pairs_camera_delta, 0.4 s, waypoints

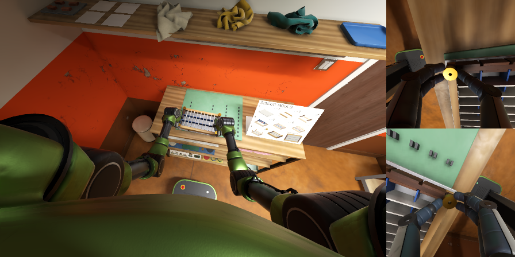R 185 32 1000, 3 54 84, 31 79 -52, 21, tips 0 -23 145, 12 14 146, -12 16 147. L -115 -33 1034, -4 53 85, 41 -76 49, 23, tips 0 21 146, 12 -19 147, -12 -18 147. Base. Camera 1789, 0 -46 -89

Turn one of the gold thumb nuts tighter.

R: position x=-4 y=-4 z=-6 rotation rx=+0.2 ry=-27.2 rz=-51.8 grip=+7 thumb thumb_x=+0 thumb_y=-3 thumb_z=+0 index index_x=+0 index_y=+4 index_z=-1 middle middle_x=+0 middle_y=+4 middle_z=+0 | L: position x=+1 y=+2 z=+0 rotation rx=-0.2 ry=+26.9 rz=+52.1 grip=-4 thumb thumb_x=+0 thumb_y=+1 thumb_z=+0 index index_x=+0 index_y=+8 index_z=+0 middle middle_x=+0 middle_y=+2 middle_z=+0 | base forward=+0 left=+0 turn_left=+0.0
